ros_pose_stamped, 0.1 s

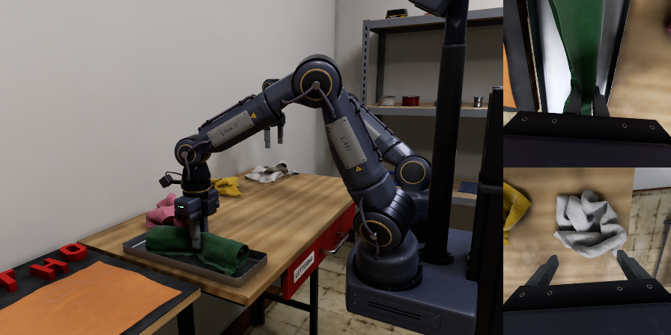R 623 -322 951, -1 0 -100, 1 -100 0, 100. L 449 376 837, 0 0 -100, 2 -100 0, 15. Base. Camera -106 1013 1219, 52 -82 -24, -85 -53 -3
right_pose: {position: {x: 0.6228, y: -0.3217, z: 0.9510}, orientation: {x: -1.000, y: -0.007, z: 0.003, w: 0.001}}
right_gripper: {position: 0.1004}
left_pose: {position: {x: 0.4489, y: 0.3763, z: 0.8367}, orientation: {x: 1.000, y: 0.008, z: -0.001, w: 0.000}}
left_gripper: {position: 0.0155}
base: {forward: 0.0000, left: 0.0000, turn_left: 0.000}

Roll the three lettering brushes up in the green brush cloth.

right_pose: {position: {x: 0.6228, y: -0.3216, z: 0.9510}, orientation: {x: -1.000, y: -0.007, z: 0.003, w: 0.002}}
left_pose: {position: {x: 0.4484, y: 0.3865, z: 0.8291}, orientation: {x: 1.000, y: 0.009, z: -0.001, w: 0.000}}
left_gripper: {position: 0.0100}
base: {forward: -0.0001, left: 0.0002, turn_left: 0.000}
